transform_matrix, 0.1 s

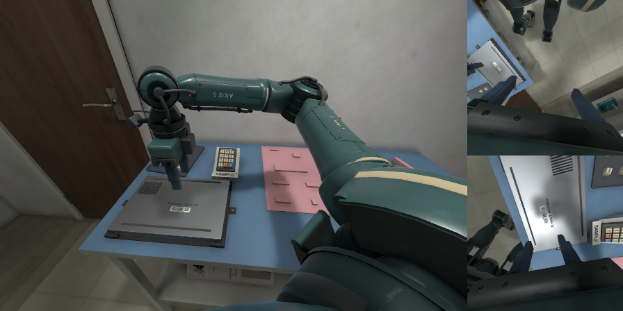R 414 -152 167, 0 0 -100, 71 -70 0, 50. L 316 157 399, 0 0 -100, 0 100 0, 110. Base. Head -40 36. Camera 97 -56 448, 62 -52 -58, -64 -77 0
right matrix: 0.702 0.712 -0.002 0.414 0.712 -0.702 0.002 -0.152 0.001 -0.003 -1.000 0.167; gripper: 0.050
left matrix: -1.000 0.000 0.000 0.316 0.000 1.000 -0.001 0.157 0.000 -0.001 -1.000 0.399; gripper: 0.110
base: 0.000 0.000 0.000
head: -0.697 0.620

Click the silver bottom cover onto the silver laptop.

done
